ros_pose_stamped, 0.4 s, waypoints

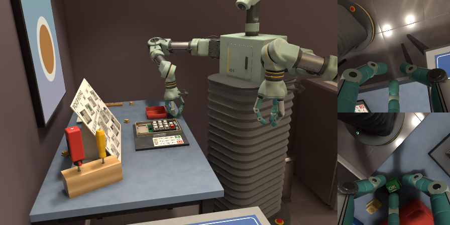R 316 -245 882, -9 8 -99, 98 -19 -11, 30, tips 0 -23 146, 20 12 147, -20 11 146. L 342 383 1049, 0 0 -100, 17 99 0, 25, tips 0 20 147, 18 -10 147, -18 -10 147. Base. Camera 1148 978 1446, -51 -79 -35, -83 55 -4
right_pose: {position: {x: 0.3161, y: -0.2452, z: 0.8824}, orientation: {x: -0.771, y: -0.633, z: 0.010, w: 0.061}}
right_gripper: {position: 0.0304}
right_thumb: {thumb_x: 0.0000, thumb_y: -0.0232, thumb_z: 0.1464}
right_index: {index_x: 0.0203, index_y: 0.0120, index_z: 0.1465}
right_middle: {middle_x: -0.0198, middle_y: 0.0112, middle_z: 0.1463}
left_pose: {position: {x: 0.3418, y: 0.3831, z: 1.0486}, orientation: {x: 0.086, y: 0.996, z: -0.002, w: 0.000}}
left_gripper: {position: 0.0251}
left_thumb: {thumb_x: 0.0000, thumb_y: 0.0204, thumb_z: 0.1470}
left_index: {index_x: 0.0181, index_y: -0.0104, index_z: 0.1467}
left_middle: {middle_x: -0.0178, middle_y: -0.0099, middle_z: 0.1467}
base: {forward: 0.0000, left: 0.0000, turn_left: 0.000}

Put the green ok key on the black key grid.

right_pose: {position: {x: 0.3166, y: -0.2454, z: 0.8824}, orientation: {x: -0.772, y: -0.633, z: 0.009, w: 0.061}}
right_gripper: {position: 0.0184}
right_thumb: {thumb_x: 0.0000, thumb_y: -0.0162, thumb_z: 0.1464}
right_index: {index_x: 0.0143, index_y: 0.0085, index_z: 0.1465}
right_middle: {middle_x: -0.0149, middle_y: 0.0087, middle_z: 0.1463}
left_pose: {position: {x: 0.3419, y: 0.3831, z: 1.0485}, orientation: {x: 0.085, y: 0.996, z: -0.001, w: 0.000}}
left_gripper: {position: 0.0249}
left_thumb: {thumb_x: 0.0000, thumb_y: 0.0205, thumb_z: 0.1470}
left_index: {index_x: 0.0180, index_y: -0.0104, index_z: 0.1468}
left_middle: {middle_x: -0.0171, middle_y: -0.0097, middle_z: 0.1469}
base: {forward: 0.0000, left: -0.0001, turn_left: 0.000}
